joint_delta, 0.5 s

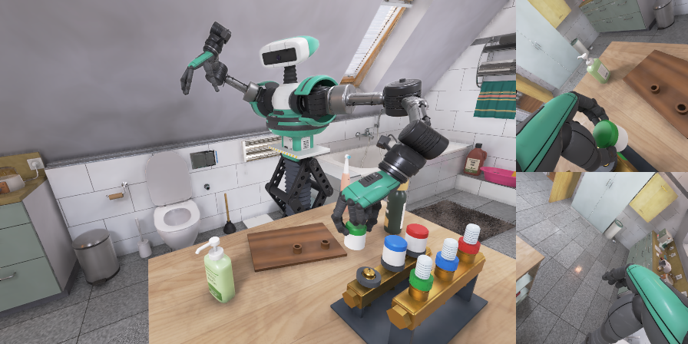R joints 121 18 -78 92 -96 100 -108, 429 31 1396, 0 0 -100, 100 0 0, 96, tips 15 -12 123, 21 106 124, 4 106 125, -13 107 122, -28 104 102. L joints 80 108 -92 73 133 -64 -73, 292 656 1084, 1 -1 -100, -90 44 -2, 37, tips 15 -19 124, 24 -71 125, 6 -71 125, -10 -43 56, -22 -42 51. Torso joints 397. Base. Camera 678 972 1393, -41 -85 -34, -89 46 -7

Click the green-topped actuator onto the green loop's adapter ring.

R500500500500501501500500 L498373478258546438408485t502484497i499508498m500507498r500501500l501501500 B500500500
